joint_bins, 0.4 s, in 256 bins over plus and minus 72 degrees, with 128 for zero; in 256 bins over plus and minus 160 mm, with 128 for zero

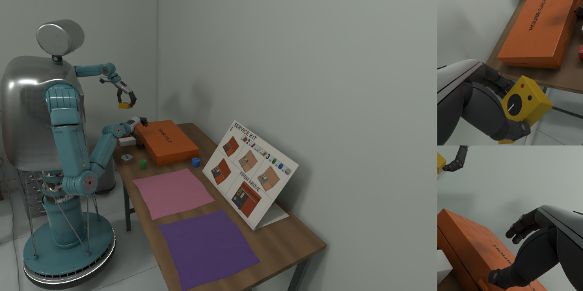R joints 7 26 -41 137 -9 -41 26, 412 -16 104, 54 38 -75, 61 43 67, 59, tips 15 10 124, 21 84 125, 4 84 125. L joints 10 73 2 130 76 -65 4, 416 310 136, 0 0 -100, -82 57 0, 50, tips 15 -13 125, 21 -78 125, 4 -78 125. Torso joints 265. Base. Camera 69 -1272 730, 50 73 -47, 85 -51 12

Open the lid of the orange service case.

126 129 129 122 127 135 129 160 128 128 128 128 128 128 128 128 128 128 128 128 128 128 128 128 94 129 128 128 128 128 128 128 128 128 128 128 128 128
